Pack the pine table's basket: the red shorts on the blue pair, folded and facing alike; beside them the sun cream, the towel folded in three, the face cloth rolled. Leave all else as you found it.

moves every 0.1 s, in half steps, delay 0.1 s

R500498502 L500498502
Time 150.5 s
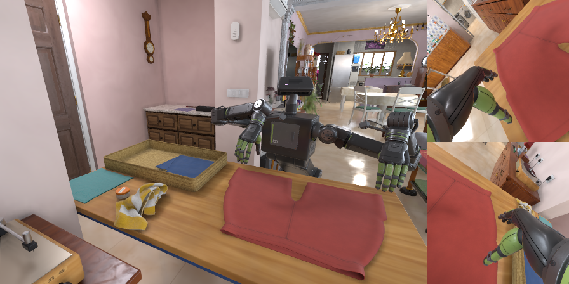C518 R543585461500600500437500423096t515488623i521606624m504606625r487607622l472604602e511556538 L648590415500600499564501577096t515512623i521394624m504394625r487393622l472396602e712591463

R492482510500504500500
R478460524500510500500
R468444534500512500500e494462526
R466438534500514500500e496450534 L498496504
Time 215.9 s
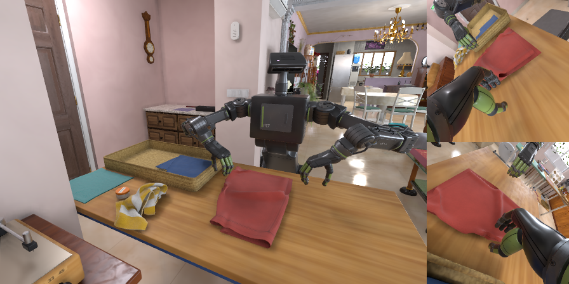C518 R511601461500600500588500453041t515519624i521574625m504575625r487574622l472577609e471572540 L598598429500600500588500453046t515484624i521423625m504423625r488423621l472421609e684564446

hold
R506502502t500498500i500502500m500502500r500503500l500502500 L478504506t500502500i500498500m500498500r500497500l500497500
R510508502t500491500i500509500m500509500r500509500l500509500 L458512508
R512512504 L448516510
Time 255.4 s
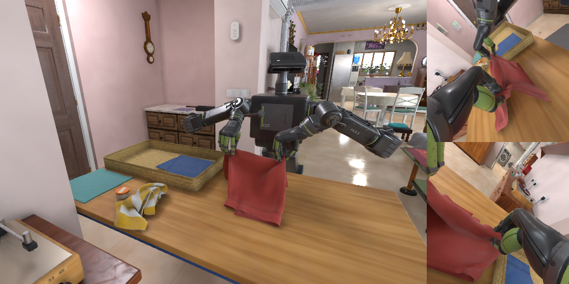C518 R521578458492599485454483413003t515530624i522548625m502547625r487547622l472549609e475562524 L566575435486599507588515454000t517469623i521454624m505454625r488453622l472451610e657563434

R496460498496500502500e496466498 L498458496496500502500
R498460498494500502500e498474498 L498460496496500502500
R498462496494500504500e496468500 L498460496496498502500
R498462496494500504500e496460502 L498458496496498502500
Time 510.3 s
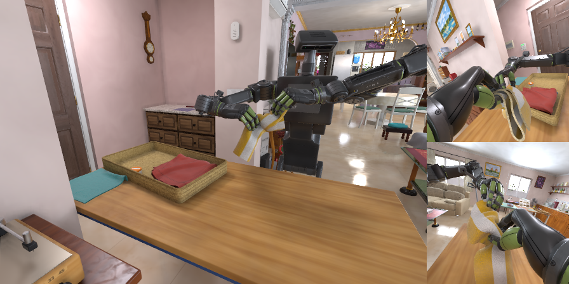C518 R543550458569572505559448439008t525535624i519561627m504556626r487549622l472550609e503542541 L563534456435572524576559528004t514467625i522449626m504448626r488453622l472451609e683488440

hold
hold
hold
hold
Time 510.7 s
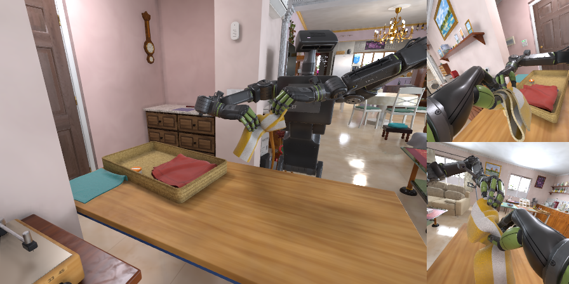C518 R543550458569572505559448439008t525535624i519561627m504556626r487549622l472550609e503542541 L563534456436573523577557529004t514467625i522449626m504448626r488453622l472451609e682485441

R504496504
R504496504 L500498504
hold
hold
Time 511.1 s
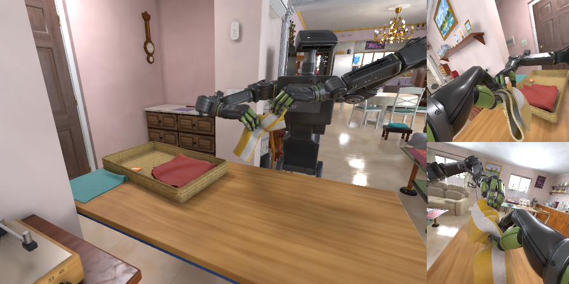C518 R543550458569572505559448439008t525535624i519561627m504556626r487549622l472550609e503542541 L563534457436574523577558528004t514467625i522449626m504448626r488453622l472451609e681485441

hold
hold
hold
hold
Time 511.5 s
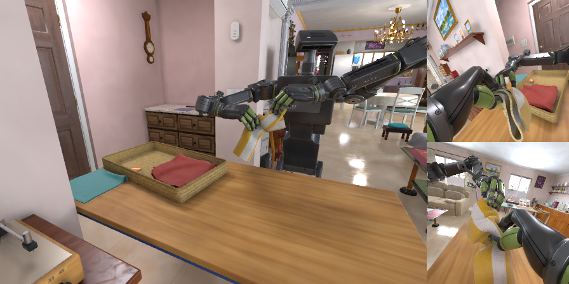C518 R543550458569572505559448439008t525535624i519561627m504556626r487549622l472550609e503542541 L563534457436574523577558528004t514467625i522449626m504448626r488453622l472451609e681485441

hold
Rt492521493i501482494
Rt491509497i501493497m500503499r499510502l497509502
Rt490487501i501513500m500519501r498525502l497527503
Rt489471500i500522499m500529500r500538500l499534501
Rt491469499i500527497m501525499r501526499l503529497
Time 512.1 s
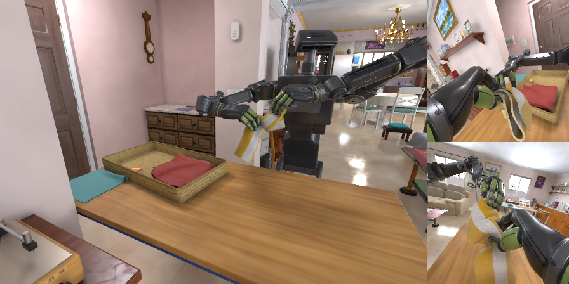C518 R543550458569572505559448439023t520529625i521567627m504567626r485565624l468568613e503542541 L563534457436574523577558528004t514467625i522449626m504448626r488453622l472451609e681485441

Rt496477498i500520497r502513498l503514497
Rt499491499i500509499m500507499r501507499l502508497
Rt500499500
Ri500499501
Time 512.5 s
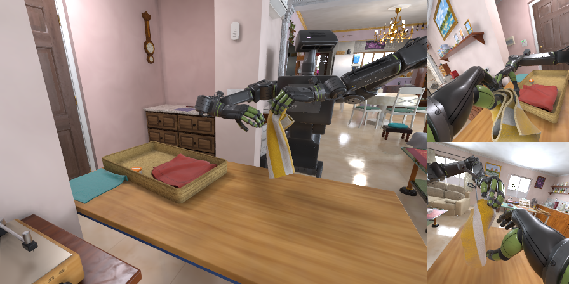C518 R543550458569572505559448439072t514502624i521591625m504588625r487587622l472587610e503542541 L563534457436574523577557528004t514467625i522448626m504448626r488453622l472451609e681485441

Rt501502500i500499500l500504499
hold
hold
hold
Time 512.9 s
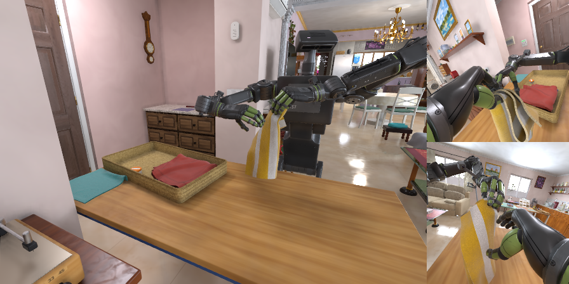C518 R543550458569572505559448439070t515504624i521589625m504589625r487590622l473591609e503542541 L563534457436574523577558528004t514467625i522448626m504448626r488453622l472451609e681485441

hold
hold
hold
hold
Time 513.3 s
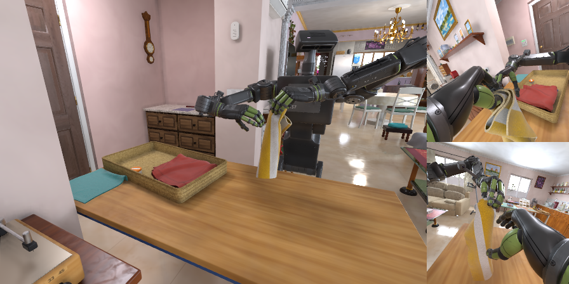C518 R543550458569572505559448439070t515505624i521589625m504589625r487590622l472592608e503542541 L563534457436574523577558528004t514467625i522448626m504448626r488453622l472451609e681485441

hold
hold
hold
hold
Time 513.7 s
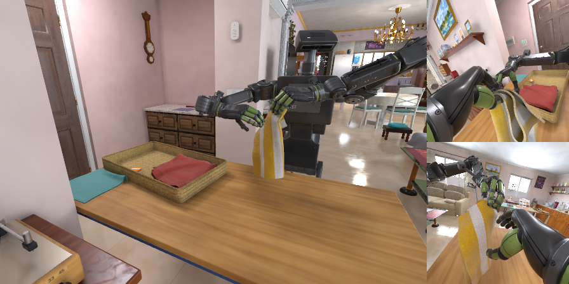C518 R543550458569572505559448439070t515505624i521589625m504589625r487590622l472592608e503542541 L563534457436574523577558528004t514467625i522448626m504448626r488453622l472451609e681485441

hold
hold
hold
hold
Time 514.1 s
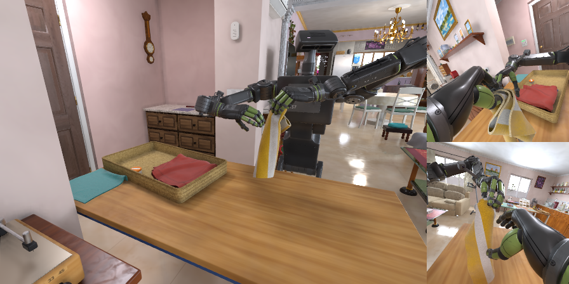C518 R543550458569572505559448439070t515505624i521589625m504589625r487590622l472592608e503542541 L563534457436574523577558528004t514467625i522448626m504448626r488453622l472451609e681485441

hold
hold
hold
hold
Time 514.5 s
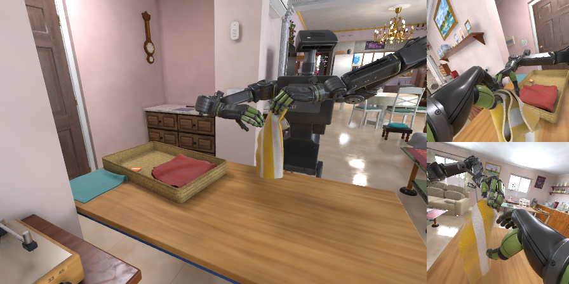C518 R543550458569572505559448439070t515505624i521589625m504589625r487590622l472592608e503542541 L563534457436574523577558528004t514467625i522448626m504448626r488453622l472451609e681485441

hold
hold
hold
hold
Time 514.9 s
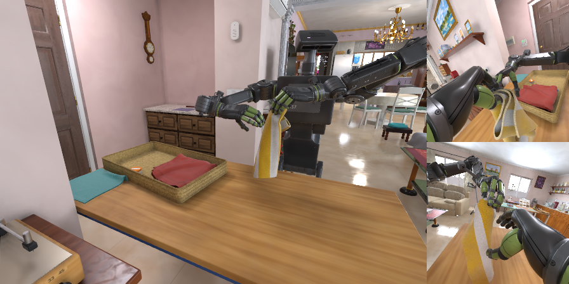C518 R543550458569572505559448439070t515505624i521589625m504589625r487590622l472592608e503542541 L563534457436574523577558528004t514467625i522448626m504448626r488453622l472451609e681485441

hold
hold
hold
hold
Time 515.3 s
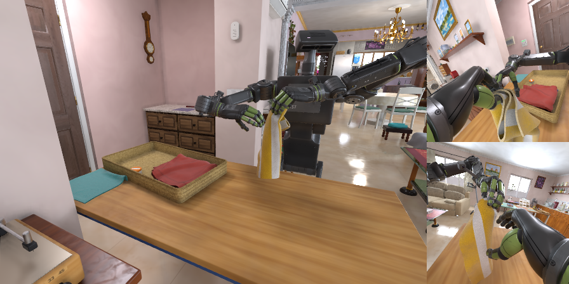C518 R543550458569572505559448439070t515505624i521589625m504589625r487590622l472592608e503542541 L563534457436574523577558528004t514467625i522448626m504448626r488453622l472451609e681485441

hold
hold
hold
hold
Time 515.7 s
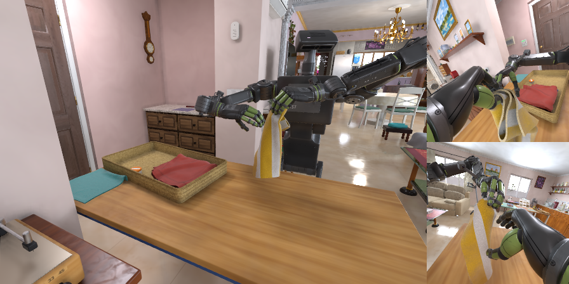C518 R543550458569572505559448439070t515505624i521589625m504589625r487590622l472592608e503542541 L563534457436574523577558528004t514467625i522448626m504448626r488453622l472451609e681485441

hold
hold
hold
hold
